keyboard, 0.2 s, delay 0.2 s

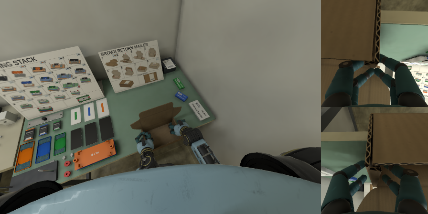R 96 688 277, -23 79 57, -93 0 -37, 35, tips 19 -25 131, 19 25 131, -19 25 131, -19 -26 131. L -100 667 199, -25 61 75, -93 5 -36, 5, tips 18 10 131, 19 -11 130, -19 -6 130, -19 6 130. Base. Head -7 59. Camera 1578, 0 86 52, 100 0 0

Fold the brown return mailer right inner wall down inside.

R> d1 r8 s2 i6 j4 x1 L> x5
